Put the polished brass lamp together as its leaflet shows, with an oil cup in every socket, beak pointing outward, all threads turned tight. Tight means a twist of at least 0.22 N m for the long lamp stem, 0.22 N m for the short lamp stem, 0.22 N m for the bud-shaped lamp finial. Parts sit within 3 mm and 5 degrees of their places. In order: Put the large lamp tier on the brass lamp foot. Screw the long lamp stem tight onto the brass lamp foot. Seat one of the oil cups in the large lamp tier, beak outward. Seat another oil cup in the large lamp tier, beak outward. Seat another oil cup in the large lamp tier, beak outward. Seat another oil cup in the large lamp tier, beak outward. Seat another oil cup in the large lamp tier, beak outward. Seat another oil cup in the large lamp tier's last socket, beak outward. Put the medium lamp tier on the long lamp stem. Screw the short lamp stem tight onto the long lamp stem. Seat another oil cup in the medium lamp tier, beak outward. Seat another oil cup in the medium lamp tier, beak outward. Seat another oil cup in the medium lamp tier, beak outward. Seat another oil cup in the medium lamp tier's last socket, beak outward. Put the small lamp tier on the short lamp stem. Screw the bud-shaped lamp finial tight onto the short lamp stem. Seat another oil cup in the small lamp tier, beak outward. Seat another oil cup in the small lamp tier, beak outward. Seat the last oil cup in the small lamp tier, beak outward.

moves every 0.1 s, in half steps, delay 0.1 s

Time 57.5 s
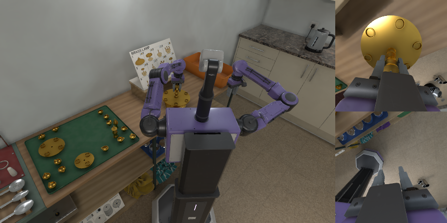C541 R617702525500600499588500547042e669664462 L525722560500600500599500485035e490646487

L500500498500648500500
L500500498500648500500
L500500498498648500500
L500500498498648500500e469526510
L500500498498648500500
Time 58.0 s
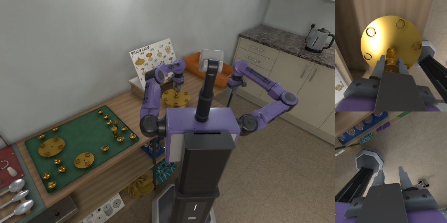C541 R617702525500600499588500547042e669664462 L525722560500600500548500412035e486649488

L500500498498648500500
L500500498498646500500
L500500498498646500500
L500500498498646500500e478528506
L500500498500646500500
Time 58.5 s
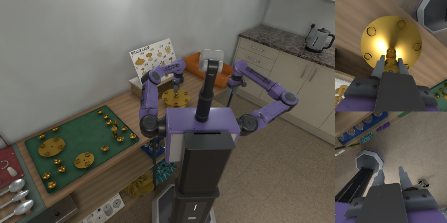C541 R617702525500600499588500547042e669664462 L525722560500600500442500419035e480655490

L500500498500646500500
L500500498500646502500
L500500498500646502500e484532507
L500500498500646502500
L500500498500644500500
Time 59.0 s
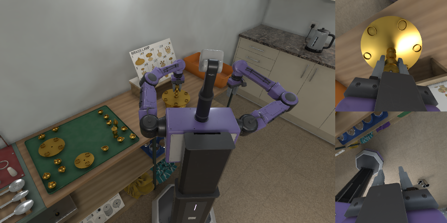C541 R617702525500600499588500547042e669664462 L525722560500600500400500507035e477660492

L500500498500624500500
L500500498500598500500
L500500498500562500500
hold
hold
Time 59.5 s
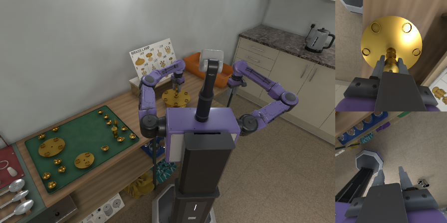C541 R617702525500600499588500547042e669664462 L525723560500600500430500571035e476664492

hold
hold
hold
L500500498500478500511
L500500498500452500500
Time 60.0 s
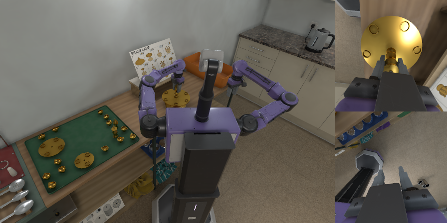C541 R617702525500600499588500547042e669664462 L525723560500600500431500572046e476664492

L500500498500416500500e504488498
L500500500500388500500
L500500500500370500500
L498500500500362500500
L498498500500360500500e512476495
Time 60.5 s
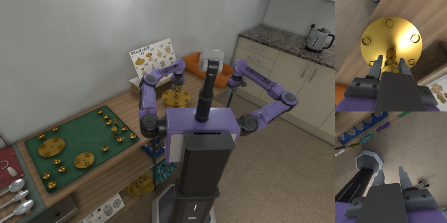C541 R617702525500600499588500547042e669664462 L525723560500600500400500508046e477660491

L500498500500360500500
L500498500500360500500
L500500500500358500500
L500500500500358500500
L500500498500358500500e518476493
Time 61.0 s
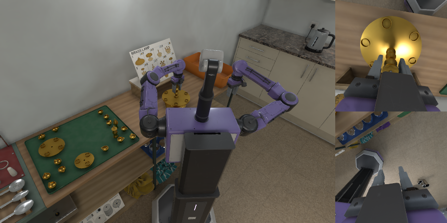C541 R617702525500600499588500547042e669664462 L525723560500600500438500421046e480654490

L498498500500358500500
L500498500500360500500
L498500500500360500500
L500498500500360500500e522482492
L500500498500358500500
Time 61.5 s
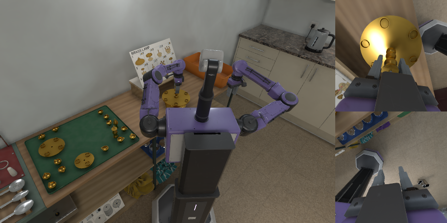C541 R617702525500600499588500547042e669664462 L525723560500600500521500402046e484651489

L500498500500358500500
L500500500500358500500
L498498500500358500500
L500500500500360500500
L500498500500360500500e524488492
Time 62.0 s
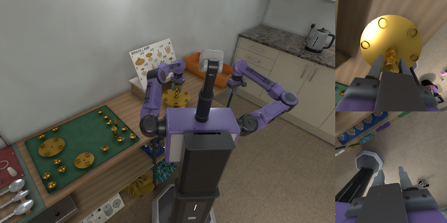C541 R617702525500600499588500547042e669664462 L525723560500600500596500473046e490646486

L500500500500360500500
L498500500500358500500
L498500500500358500500
L500500500502358500500
L500500500502360500500
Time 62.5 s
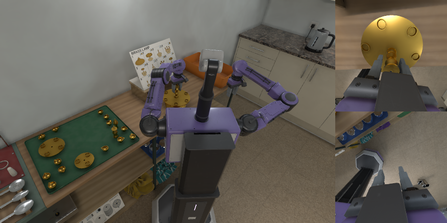C541 R617702525500600499588500547042e669664462 L525723560500600500582500557046e494645485

L500498500502362500500
L500498500500380500500
L500500500500404498500e510500497
L498500500500436500500
L498500500500464500483e490500503
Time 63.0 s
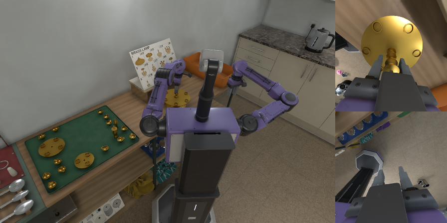C541 R617702525500600499588500547042e669664462 L525723560500600500512500599046e500644483

L500500500500502500500
L500500500500536500500
L500500498500578500500
L500500498500608500500
L500500498500628500500
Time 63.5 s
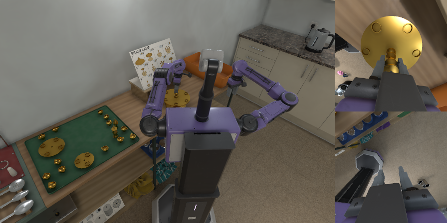C541 R617702525500600499588500547042e669663462 L525723560500600500533500594035e497644484

L500500498500636500490
L500500496500640500500e465510511
L500500496500642500500
L500500496498642500500
L500500496498640500500
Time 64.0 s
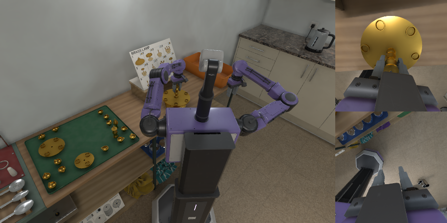C541 R617702525500600499588500547042e669664462 L525723561500600500596500528035e491646486

L500500496500640500500
L500500496500640500500
L500500496500642500500
L500500496500642500500e469520512
L498500496500642500500
